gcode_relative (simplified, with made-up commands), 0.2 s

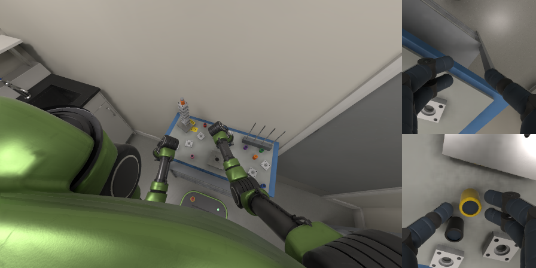R 513 8 47, 0 0 -100, -34 94 0, 35, tips 0 -27 145, 12 25 147, -12 25 147. L 283 340 58, 0 0 -100, -50 87 0, 35, tips 0 27 145, 12 -25 147, -12 -25 147. Base. Camera 95 24 910, 46 17 -87, 34 -94 0

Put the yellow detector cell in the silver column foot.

T1 G91 G1 X-0.2 Y-0.6 Z-7.6 A0.1 B-0.1 C-0.2 S34.8
T2 G91 G1 X0.0 Y0.0 Z0.0 A0.0 B0.0 C0.0 S35.5
